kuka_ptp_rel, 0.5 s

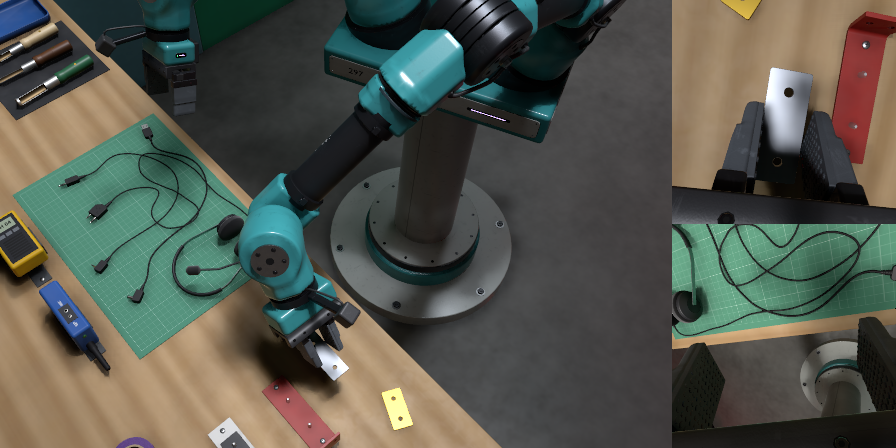R joints 19 14 139 -104 4 -70, 498 -360 153, 42 10 -90, -44 -84 -31, 94. L joints -21 65 76 -60 63 -55, 775 52 73, 22 48 -85, 91 -42 1, 29. Camera 1159 250 1039, -51 -23 -83, -41 91 0

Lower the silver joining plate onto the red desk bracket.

L: PTP_REL {A1 0.42, A2 1.45, A3 -3.19, A4 0.50, A5 0.64, A6 -1.84}
L: GRIP(0.0)
